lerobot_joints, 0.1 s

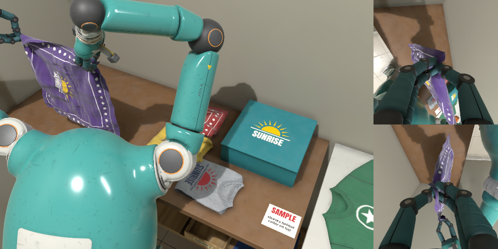R joints 170 47 -48 107 119 -105 -47, 257 26 400, 48 30 -82, -85 39 -35, 0, tips 0 -5 147, 12 7 148, -12 5 147. L joints 155 104 -48 109 -59 113 18, 358 311 399, 55 -23 -80, 61 -54 58, 0, tips 0 7 145, 12 -3 146, -12 -2 147. Torso joints 308. Base. Camera -488 -357 897, 73 12 -68, 16 -99 0
{"right_j1.pos": 170.4, "right_j2.pos": 46.8, "right_j3.pos": -47.8, "right_j4.pos": 107.4, "right_j5.pos": 119.0, "right_j6.pos": -105.4, "right_j7.pos": -46.5, "right_grip.pos": 0, "right_thumb_x.pos": 0.0, "right_thumb_y.pos": -4.8, "right_thumb_z.pos": 146.6, "right_index_x.pos": 11.5, "right_index_y.pos": 6.9, "right_index_z.pos": 148.5, "right_middle_x.pos": -11.5, "right_middle_y.pos": 4.7, "right_middle_z.pos": 146.8, "left_j1.pos": 155.1, "left_j2.pos": 103.6, "left_j3.pos": -48.4, "left_j4.pos": 108.5, "left_j5.pos": -58.8, "left_j6.pos": 113.1, "left_j7.pos": 17.7, "left_grip.pos": 0, "left_thumb_x.pos": 0.0, "left_thumb_y.pos": 7.3, "left_thumb_z.pos": 145.0, "left_index_x.pos": 11.5, "left_index_y.pos": -3.4, "left_index_z.pos": 146.4, "left_middle_x.pos": -11.5, "left_middle_y.pos": -2.2, "left_middle_z.pos": 147.1, "t1.pos": 307.8, "forward.pos": 0.0, "left.pos": 0.0, "turn_left.pos": 0.0}

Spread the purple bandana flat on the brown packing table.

{"right_j1.pos": 169.9, "right_j2.pos": 44.8, "right_j3.pos": -46.1, "right_j4.pos": 108.9, "right_j5.pos": 119.4, "right_j6.pos": -106.1, "right_j7.pos": -43.1, "right_grip.pos": 0, "right_thumb_x.pos": 0.0, "right_thumb_y.pos": 13.3, "right_thumb_z.pos": 136.9, "right_index_x.pos": 11.5, "right_index_y.pos": -9.7, "right_index_z.pos": 140.3, "right_middle_x.pos": -11.5, "right_middle_y.pos": -7.2, "right_middle_z.pos": 140.6, "left_j1.pos": 154.8, "left_j2.pos": 105.8, "left_j3.pos": -48.2, "left_j4.pos": 110.2, "left_j5.pos": -56.9, "left_j6.pos": 113.5, "left_j7.pos": 17.6, "left_grip.pos": 0, "left_thumb_x.pos": 0.0, "left_thumb_y.pos": -7.0, "left_thumb_z.pos": 138.0, "left_index_x.pos": 11.5, "left_index_y.pos": 7.6, "left_index_z.pos": 141.1, "left_middle_x.pos": -11.5, "left_middle_y.pos": 10.9, "left_middle_z.pos": 140.5, "t1.pos": 307.3, "forward.pos": 0.0, "left.pos": 0.0, "turn_left.pos": 0.0}
